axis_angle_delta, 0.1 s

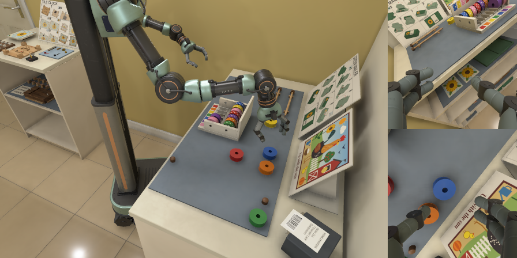R 606 -407 120, 29 -9 -95, 94 19 27, 65, tips 0 -42 145, 12 41 146, -12 41 146. L 386 238 121, 57 -67 -47, -81 -40 -43, 56, tips 0 37 146, 12 -36 147, -12 -36 147. Base. Camera 246 -1112 782, 6 75 -66, 100 -8 0

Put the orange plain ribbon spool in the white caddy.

right position: -0.5 -1.3 1.2; rotation: -0.83 0.42 -0.37 5.7; thumb: 0.0 0.0 0.0; index: 0.0 0.0 0.0; middle: 0.0 0.0 0.0
left position: 0.0 0.0 0.0; gripper: 5.5; thumb: 0.0 0.0 0.0; index: 0.0 0.0 0.0; middle: 0.0 0.0 0.0
base: 0.0 0.0 0.0
